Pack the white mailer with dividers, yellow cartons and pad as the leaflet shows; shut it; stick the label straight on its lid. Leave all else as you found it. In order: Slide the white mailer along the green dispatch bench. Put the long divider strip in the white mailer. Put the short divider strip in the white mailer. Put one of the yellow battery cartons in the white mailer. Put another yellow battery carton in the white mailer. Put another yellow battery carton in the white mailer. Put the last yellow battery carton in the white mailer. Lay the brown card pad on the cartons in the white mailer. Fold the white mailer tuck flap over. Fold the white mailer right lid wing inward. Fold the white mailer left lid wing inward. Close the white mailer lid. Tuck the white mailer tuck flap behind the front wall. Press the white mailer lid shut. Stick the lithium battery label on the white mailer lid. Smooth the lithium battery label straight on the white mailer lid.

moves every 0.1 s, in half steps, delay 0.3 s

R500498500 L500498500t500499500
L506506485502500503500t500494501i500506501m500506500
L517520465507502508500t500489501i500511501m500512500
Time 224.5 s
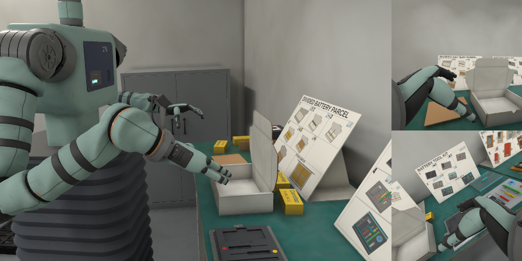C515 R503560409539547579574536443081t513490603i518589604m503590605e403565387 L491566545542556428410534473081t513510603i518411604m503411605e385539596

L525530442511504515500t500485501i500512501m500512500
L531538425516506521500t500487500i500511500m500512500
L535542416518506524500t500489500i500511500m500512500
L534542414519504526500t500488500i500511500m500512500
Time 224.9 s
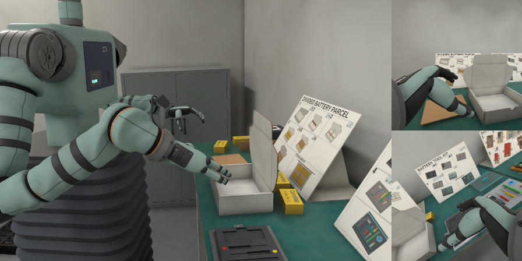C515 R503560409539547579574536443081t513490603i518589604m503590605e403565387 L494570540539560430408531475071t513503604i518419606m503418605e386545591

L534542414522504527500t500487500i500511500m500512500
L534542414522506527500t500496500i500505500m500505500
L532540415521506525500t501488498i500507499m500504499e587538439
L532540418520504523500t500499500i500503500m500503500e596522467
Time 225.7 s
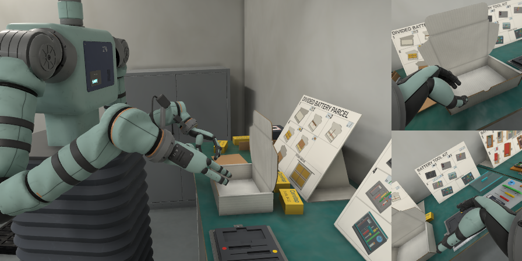C515 R503560408539547579574536443081t513490603i518589604m503590605e403565387 L508590502507586450401501486028t513480604i518440605m503439605e418574559

Lt499507502i500496501m500499501
Lt500505501
Li500495501
hold
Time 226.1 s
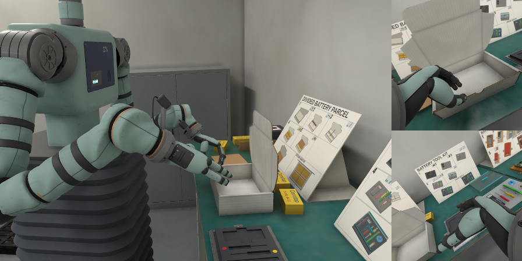C515 R503560409539547579574536443081t513490603i518589604m503590605e403565387 L510593497503588453401497487016t513473603i518446604m504443605e428574558

hold
L499496503
L497496504
hold
hold
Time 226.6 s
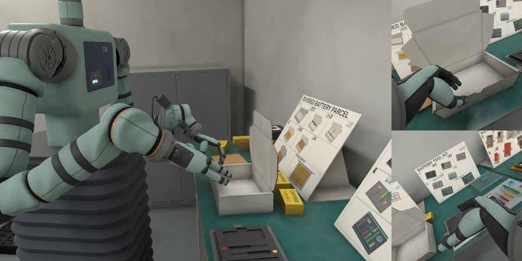C515 R503560409539547579574536443081t513490603i518589604m503590605e403565387 L510593497503588453401497487025t513479604i518441605m503442605e428574558

L498500501m500501500
L498518501t500495500i500505500m500505500
L498538501
L499540503t500499500i500501500m500501500
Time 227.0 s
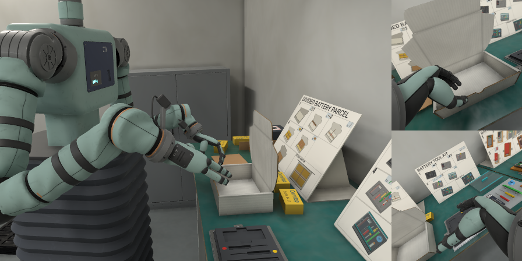C515 R503560409539547579574536443081t513490603i518589604m503590605e403565387 L510593497503588453401497487025t513479604i518441605m503442605e427574558

L499534503t501490497i500506498m500504498
L498518501t500499500i500501500m500501500
Lt500492498i500506499m500504499
Lt501484494i499512496m500506498
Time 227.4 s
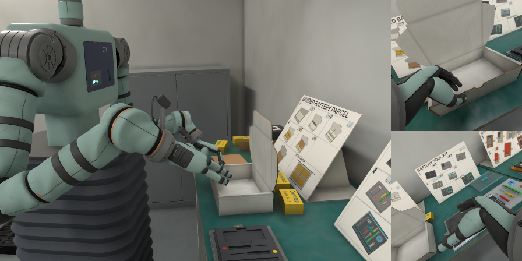C515 R503560409539547579574536443081t513490603i518589604m503590605e403565387 L510600497503588453401497487018t513476604i518445605m504446606e426574559

Lt499503501i500499500m500499500
Lm500497501
Lt499512504i501492503
Lt500505502i500501502m500503501
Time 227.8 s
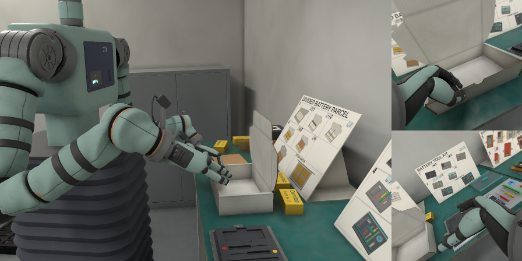C515 R503560409539547579574536443081t513490603i518589604m503590605e403565387 L510603497503588453401497487005t513468602i517451604m504449604e426574559

L498498501t500501500i500503500
Li500507499m500505500
Li500507500m500506500
Li500505500m500505500
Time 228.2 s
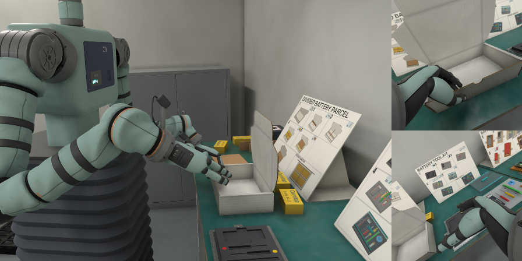C515 R503560409539547579574536443081t513490603i518589604m503590605e403565387 L510603497503588453401497487016t512476605i518446606m503447605e426574559

Li500506500m500500499
Lt501497500i500503499m500501499
Lt501493499i500504498m500502499
Lt501489497i499506496m500504499
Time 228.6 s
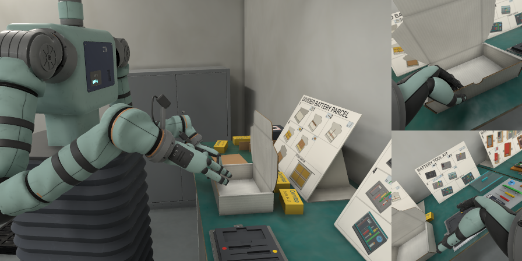C515 R503560409539547579574536443081t513490603i518589604m503590605e403565387 L510603497503588453401497487008t512475604i518454606m503453606e426574559

hold
Lt501490497i499506497m500504499
hold
Lt501492498m500504499
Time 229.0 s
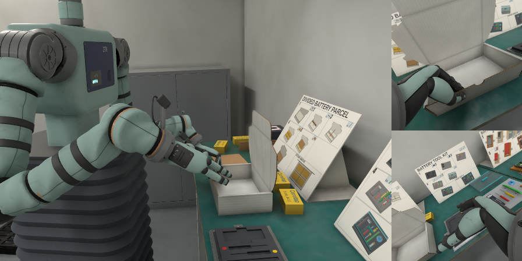C515 R503560409539547579574536443081t513490603i518589604m503590605e403565387 L510603497503588453401497487001t513471604i518459605m503455605e426574559

Li500507497
hold
L492496502
L478496501
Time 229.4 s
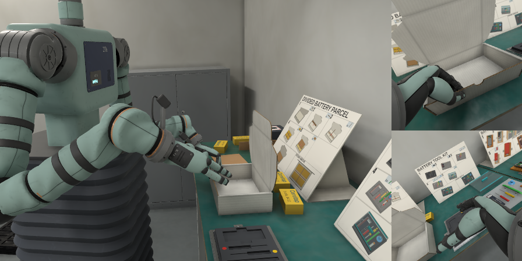C515 R503560409539547579574536443081t513490603i518589604m503590605e403565387 L510603497503588453401497487000t513469604i517458605m503457605e426574559

L467496498
L464498497
L465498499
L465498499
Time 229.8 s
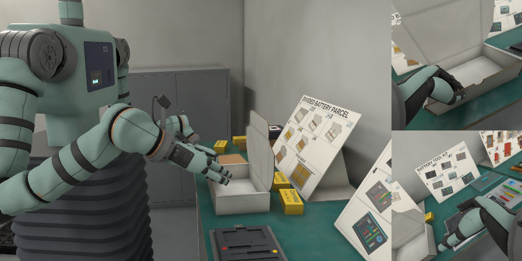C515 R504560409539547579574536443081t513490603i518589604m503590605e403565387 L507603497503588453401497487000t513470604i518459605m503457605e424574559

L474496499
L487496501
L497498502
hold
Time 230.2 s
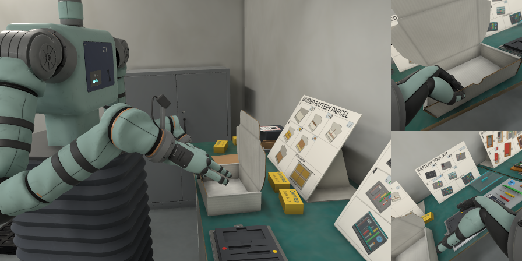C515 R503560409539547579574536443081t513490603i518589604m503590605e403565387 L499603496504588453401497487000t513470604i518459605m503458605e416574559

hold
Lt500495499i500503499m500501499
Lt500499500i500501500m500501500
Lt500501500i500499500m500499500
Lt500501500i500498500m500498500
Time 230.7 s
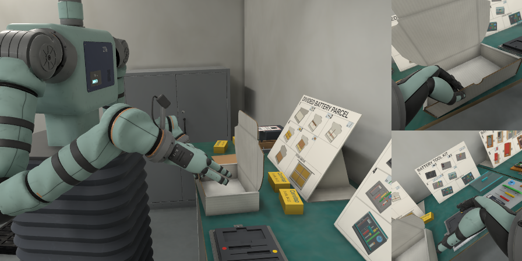C515 R503560409539547579574536443081t513490603i518589604m503590605e403565387 L498603496503588453401497487000t513470604i518458605m503457605e415573559

Lt500502500i500498500m500497500
Lt500503500i500497500m500497500
Lt500506500i500491500m500491500
Lt500505500i500491500m500491500
Lt500502500i500492500
Lt500499500
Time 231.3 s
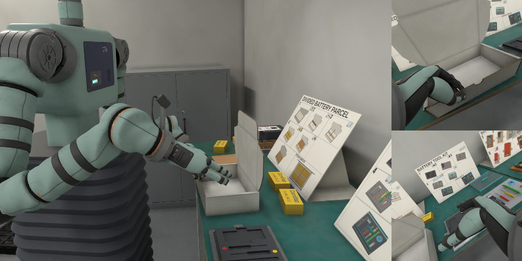C515 R503560409539547579574536443081t513490603i518589604m503590605e403565387 L498603496503588453401497487004t512472604i518456605m503455605e415573559

hold
hold
L500470504500498500500t500504500i500495500m500495500e505500502
L506446515500496500500
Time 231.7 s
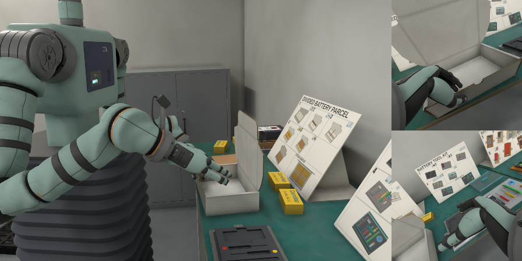C515 R503560409539547579574536443081t513490603i518589604m503590605e403565387 L498603496503588453401497487017t512476604i518447605m503446605e415573559

L522450543500484500500
L538462571500472500500
L543478584500466500500
L545492587500464500500
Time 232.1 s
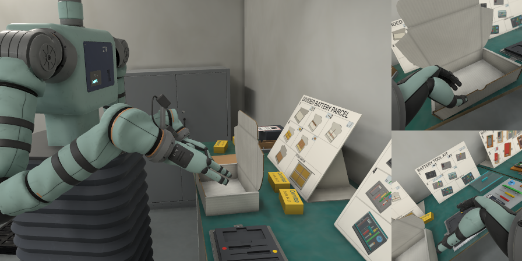C515 R503560409539547579574536443081t513490603i518589604m503590605e403565387 L500596499505588453401497484024t512479604i518442605m503442605e416573560

L544498586500464500500e509500500
L542500582502464499500e518500511
L542502579502464499500e524498518
L541500578500464500500e524500510
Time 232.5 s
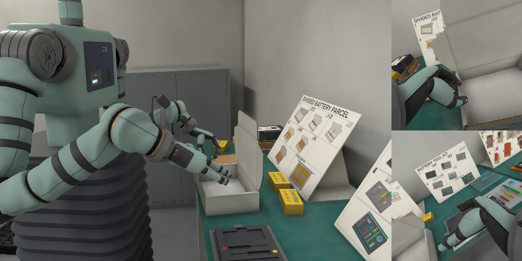C515 R503560409539547579574536443081t513490603i518589604m503590605e403565387 L510592517516588455409496460026t512480604i518442605m503441605e416574558

L540500574500464500500e522502494
L539500572502464499500e524504486
L537500573502464499500e528502493
L538500571502464499500e534498504
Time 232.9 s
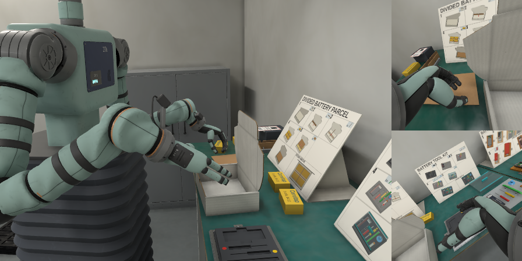C515 R503560409539547579574536443081t513490603i518589604m503590605e403565387 L520592535527588461423496436026t512480604i518442605m503441605e421573561

L539500572502462499500e541496507
L539500572500464500500e541498500
L539500572502464499500e543498492
L539500572502464499500e547496490
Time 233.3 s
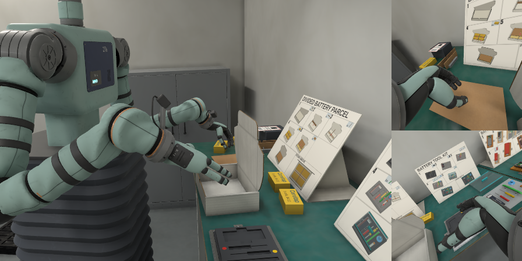C515 R503560409539547579574536443081t513490603i518589604m503590605e403565387 L529593551537588471443496418026t512480604i518442605m503441605e427574560

L540500574503464501500e553492493
L541500576500464500500e557490495
L542498579500464500500e561486491
L543498581502464499500
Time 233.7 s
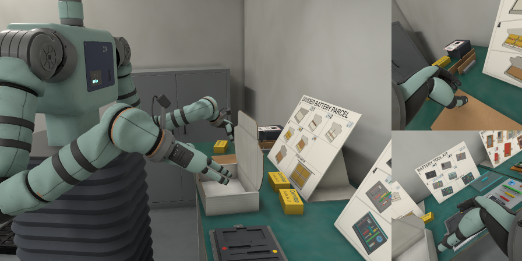C515 R503560409539547579574536443081t513490603i518589604m503590605e403565387 L538594568543588482468496405026t512480604i518442605m503441605e437573560

L544500583502466499500
L543500581503468501500
L536498567502474499500
L525496548502482499500
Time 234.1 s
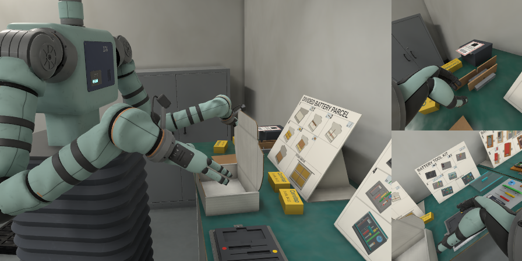C515 R504560409539547579574536443081t513490603i518589604m503590605e403565387 L548595586547588494495496400026t512480604i518442605m503441605e451570558

L512496525
hold
L497496499
hold
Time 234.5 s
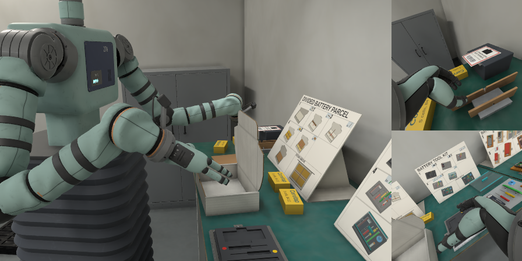C515 R504560409539547579574536443081t513490603i518589604m503590605e403565387 L556595600547588502512496401026t512480604i518442605m503441605e464563561

hold
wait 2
L499498498
hold
hold
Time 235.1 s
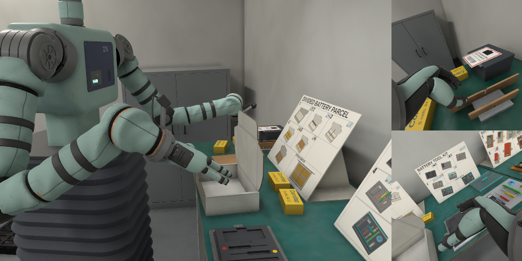C515 R503560409539547579574536443081t513490603i518589604m503590605e403565387 L556595600547588503512497401026t512480604i518442605m503441605e464563561

hold
L497512499t500495500i500504500m501504500
L497528499
L498534501m500504500
L498534501t500499500i499500500m499500500
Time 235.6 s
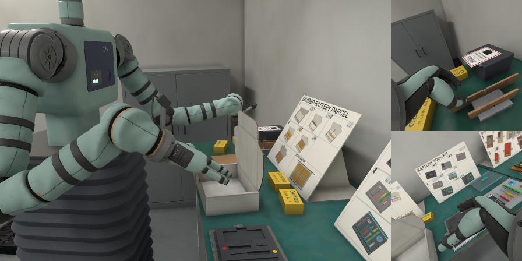C515 R503560409539547579574536443081t513490603i518589604m503590605e403565387 L556595600547588503512497401026t512480604i518442605m503441605e464563561

L498530501t501494499i500503500m500501500e500498509
L498522501t500499500i500499500m500500501
L498510501t501495499i500503500m500502500
L497502499t500502500i500500501
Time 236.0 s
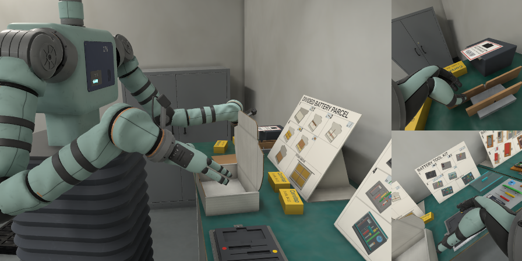C515 R503560409539547579574536443081t513490603i518589604m503590605e403565387 L556602600547588503512497401018t512475604i518445605m504445605e464563561

hold
hold
L498496501t500499500i500504499m500502500
Lt500497500i500507499m500505500
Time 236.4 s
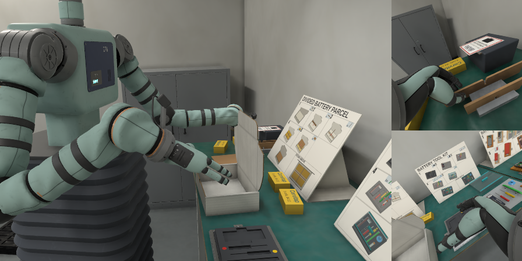C515 R503560409539547579574536443081t513490603i518589604m503590605e403565387 L556606599547588503512497401013t513472604i518447605m503446605e464563562

hold
Lt500497500i500505500m500505500
Lt500497500i500504500m500505500
Li500504500m500505500
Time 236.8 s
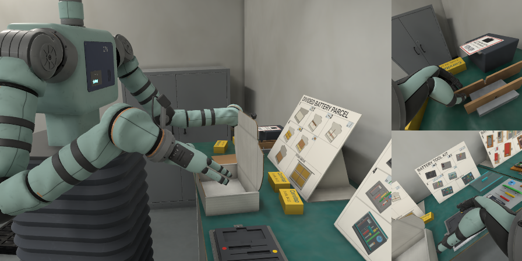C515 R503560409539547579574536443081t513490603i518589604m503590605e403565387 L556606599547588503512497401013t513473604i518448605m503447605e464563562

Lt500497500i500505500m500505500
Lt500501500i500502500m500501500
Lt500496499i500502499m501501499
Lt501492497i499504497m501502498
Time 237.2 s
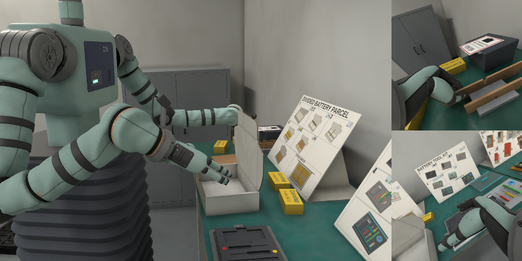C515 R503560409539547579574536443081t513490603i518589604m503590605e403565387 L556606600547588503512497401003t513470604i518455605m503454605e464563562

Lt501489496i499505497
hold
Lt501491497i500506498m500503499
hold
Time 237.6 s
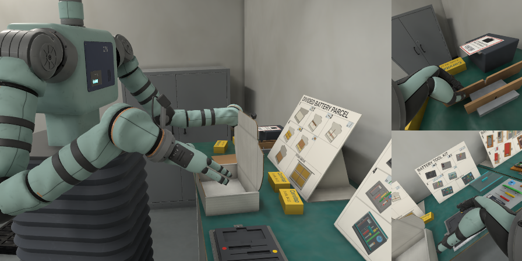C515 R503560409539547579574536443081t513490603i518589604m503590605e403565387 L556606600547588503512497401001t513470604i518456605m504455605e464563562

hold
Lm500504498
hold
hold
L489472504
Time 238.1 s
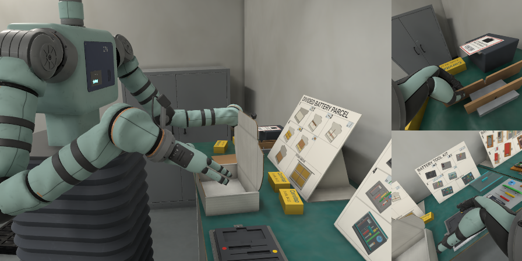C515 R503560409539547579574536443081t513490603i518589604m503590605e403565387 L556606600547588503512497401000t513468604i518456605m504455605e464563562

L476448511500504500500
L464448513500516500500
L455456514499528498500
L449464511499534498500e430514542
L446468503500536500500e426510544
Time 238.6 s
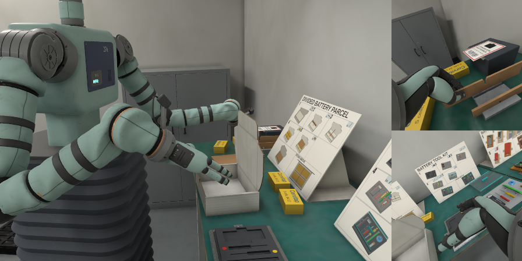C515 R504560409539547579574536443081t513490603i518589604m503590605e403565387 L552599601547588501509497400000t513468604i518456605m504455605e461564563

L444474495500536500500e425506538
L444480486499536498500e425502533
L443482477499536498500e425498531
L444484470498536501500e427494530
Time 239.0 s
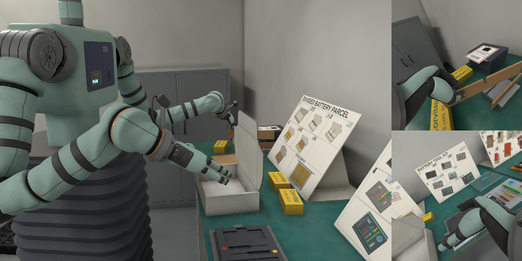C515 R503560409539547579574536443081t513490603i518589604m503590605e403565387 L541592602546588489483497402000t513468604i518456605m504455605e446567571

L447486463498536501500e432490529
L449490458499536498500e432486527
L451492454500536500500e436482525
L453492449498536501500e444480523
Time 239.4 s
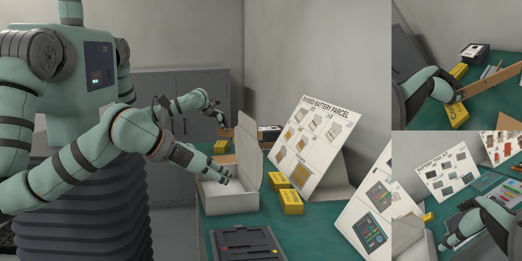C515 R503560409539547579574536443081t513490603i518589604m503590605e403565387 L529588596542588477457497410000t513468604i518456605m504456605e430567578

L453494446498536501500e447480521
L455494440497536499500e452480520
L460494433497536499500e460480518
L461494428498536501500
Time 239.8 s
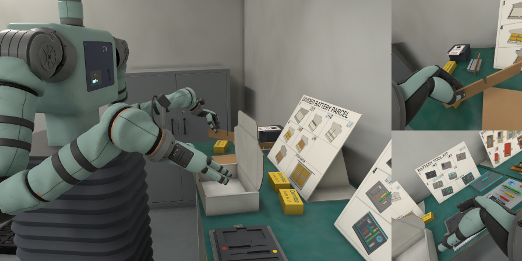C515 R503560409539547579574536443081t513490603i518589604m503590605e403565387 L518587585534588467434498425000t513468604i518456605m504456605e415564583

L464496419498536501500
L469496412500534500500
L475494404500532500500
L480496399498532501500
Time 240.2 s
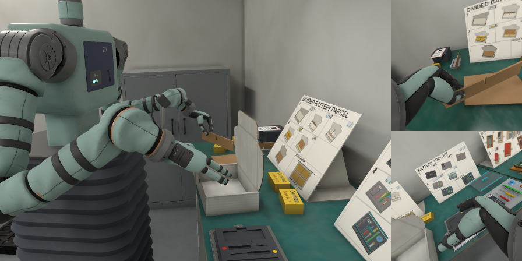C515 R503560409539547579574536443081t513490603i518589604m503590605e403565387 L508586569524588459416498446000t513468604i518456605m504456605e406560586

L486496398498528501500
L494496396498524501500
L501496396499520503500
L508498397501516502500
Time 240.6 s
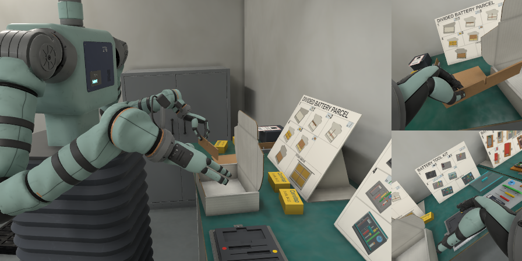C515 R503560409539547579574536443081t513490603i518589604m503590605e403565387 L502585548514588455405498468000t513468604i518456605m504456605e405560585

L518500398500512500500
L527502402498508501500
L541508410498502501500
L550514421m500502499
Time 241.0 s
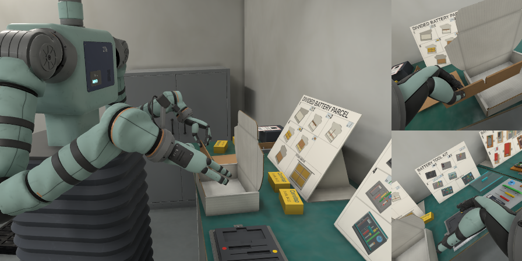C515 R503560409539547579574536443081t513490603i518589604m503590605e403565387 L503585524506588454402497481000t513468604i518456605m504456605e414567577

L543518446500498500500
L533520470
L516512488
hold
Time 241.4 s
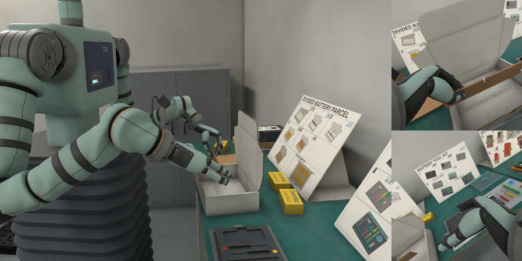C515 R503560409539547579574536443081t513490603i518589604m503590605e403565387 L512588505505588453401497483000t513468604i518456605m504455605e427573562

hold
L499498503
hold
L498500501
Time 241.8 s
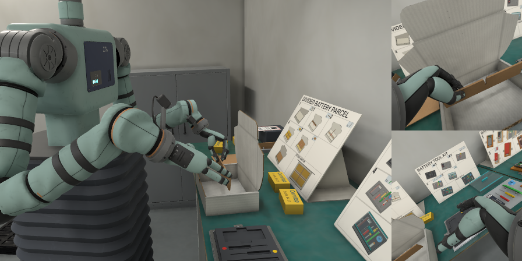C515 R503560409539547579574536443081t513490603i518589604m503590605e403565387 L516590502505588453402497483000t513468604i518456605m503455605e431574558

L497514502499500494500
L497530502498500488500
L497538502499500489500
L498540501
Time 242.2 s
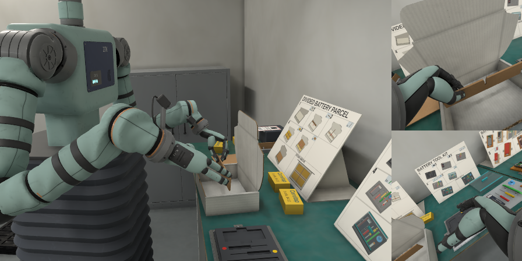C515 R503560409539547579574536443081t513490603i518589604m503590605e403565387 L516591502506588453402497483000t513468604i518456605m503455605e431574558

L500538500
L498534501
L498528501
L499522503
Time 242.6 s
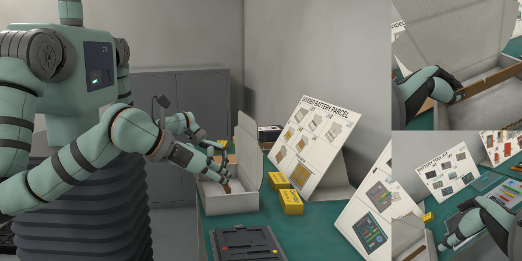C515 R503560409539547579574536443081t513490603i518589604m503590605e403565387 L516600502511587453402503483000t513468604i518456605m503455605e427574561

L498510501
hold
L498498501
hold
